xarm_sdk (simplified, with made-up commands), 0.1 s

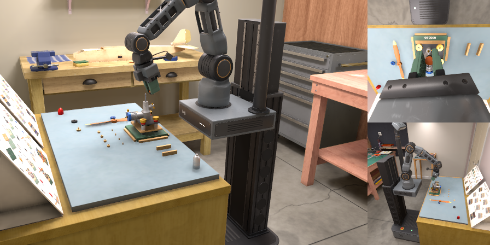R 362 44 199, -34 -6 -94, -16 99 0, 18. Base. Camera 852 1285 550, -42 -84 -34, -90 44 2
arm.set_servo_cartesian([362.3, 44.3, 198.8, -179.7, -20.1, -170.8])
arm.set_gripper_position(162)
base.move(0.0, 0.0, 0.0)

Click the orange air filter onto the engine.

arm.set_servo_cartesian([360.0, 41.6, 189.7, -179.7, -20.1, -170.8])
arm.set_gripper_position(1)
